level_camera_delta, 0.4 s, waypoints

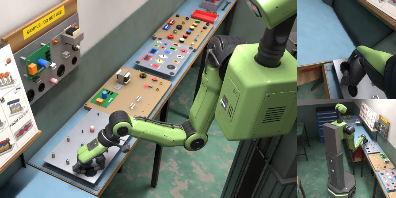R -125 997 798, -2 100 -1, -94 -2 -34, 15, tips 17 26 105, 17 68 106, 7 43 74, -10 40 66. Base. Camera 1011, 5 63 77, 100 -8 0

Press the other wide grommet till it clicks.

R501509501501500498494t501505500i500495500m500500497r500500497 B500500500
